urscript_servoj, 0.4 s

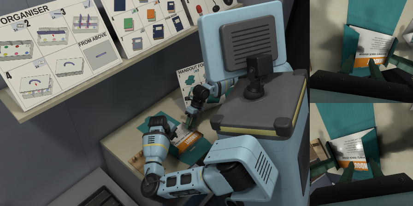R joints 71 54 -69 123 70 -67 77, 399 -153 70, 10 42 -90, -21 -88 -43, 45. L joints 71 19 -62 98 70 -85 51, 432 -13 69, -11 -41 -90, -23 -87 43, 45. Torso joints 455. Base. Camera -24 754 1063, 45 -63 -63, -84 -54 -6
servoj([1.2413, 0.9451, -1.2098, 2.1495, 1.2281, -1.1664, 1.3369]) # right
rq_move(151) # right
servoj([1.2331, 0.3299, -1.0828, 1.7102, 1.2133, -1.4906, 0.8953]) # left
rq_move(151) # left
set_torso([0.455])
set_base([0.000, 0.000, 0.0000])

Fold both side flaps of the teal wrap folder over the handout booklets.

servoj([1.2164, 0.9747, -1.2253, 2.1427, 1.2399, -1.0452, 1.2954]) # right
servoj([1.1889, 0.3440, -1.0529, 1.7038, 1.2261, -1.4254, 0.8700]) # left
set_torso([0.454])
set_base([0.000, 0.000, 0.0001])
